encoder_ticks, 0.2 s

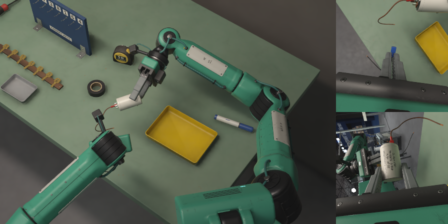R joints 56 52 -40 82 -43 91 15, 599 -278 1050, -21 92 -32, 12 -30 -95, 39. L joints 86 12 -78 107 -117 80 58, 545 -128 1028, 41 -38 -83, -60 -79 7, 4. Torso joints 589. Camera -132 389 2427, 38 -42 -83, -74 -68 1
2688,2637,1589,2977,1554,3088,2215,39,3025,2188,1164,3270,713,2961,2709,4,589

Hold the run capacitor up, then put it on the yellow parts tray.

2689,2636,1569,3026,1607,3023,2403,29,3040,2249,1159,3329,681,2908,2578,0,589
